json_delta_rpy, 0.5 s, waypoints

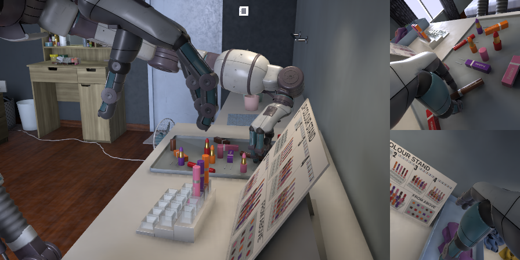R 622 -309 332, 0 0 -100, 100 0 0, 119, tips 21 -14 152, 30 130 154, 6 130 155. L 736 367 24, -3 2 -100, 47 88 0, 16, tips 21 -33 153, 23 -84 155, 8 -54 93. Base. Camera 793 -796 462, -22 93 -30, 97 23 0

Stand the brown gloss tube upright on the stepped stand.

{"right": {"rotation": {"roll": 0.1, "pitch": 0.0, "yaw": 0.0}}, "left": {"position": {"x": 0.0, "y": 0.0, "z": 0.1}, "rotation": {"roll": 0.0, "pitch": -0.1, "yaw": 0.0}, "grip": 0.08, "thumb": {"thumb_x": 0.1, "thumb_y": -4.5, "thumb_z": 0.0}, "index": {"index_x": 0.1, "index_y": 6.1, "index_z": 0.1}, "middle": {"middle_x": 0.5, "middle_y": -0.4, "middle_z": -0.5}}, "base": {"forward": -0.1, "left": -0.1, "turn_left": 0.0}}
